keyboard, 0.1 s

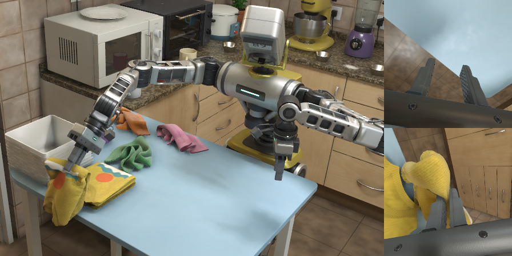R -307 772 1210, -42 70 -58, -41 -72 -56, 7. L 301 763 1234, 0 100 1, 11 -1 99, 40. Base. Camera 906, 3 46 89, 100 -6 0

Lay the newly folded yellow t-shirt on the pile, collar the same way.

R> d4 f5 w5 x1
